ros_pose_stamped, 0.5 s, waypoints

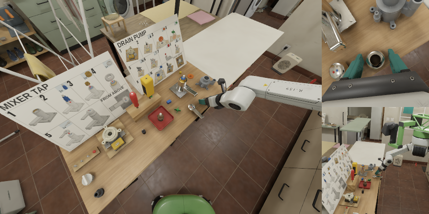R 834 -78 19, 50 17 -85, 32 -95 0, 65. Base. Head 0 63. Camera 505 195 572, 45 0 -89, 0 -100 0
pose: {position: {x: 0.8344, y: -0.0775, z: 0.0191}, orientation: {x: -0.949, y: -0.155, z: -0.270, w: 0.044}}
gripper: {position: 0.0649}
base: {forward: 0.0000, left: 0.0000, turn_left: 0.000}
head: {pan: -0.002, tilt: 1.100}

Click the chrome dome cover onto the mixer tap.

pose: {position: {x: 0.8338, y: -0.0770, z: 0.0187}, orientation: {x: -0.949, y: -0.155, z: -0.270, w: 0.045}}
gripper: {position: 0.0377}
base: {forward: 0.0001, left: -0.0002, turn_left: 0.000}
head: {pan: 0.000, tilt: 1.098}
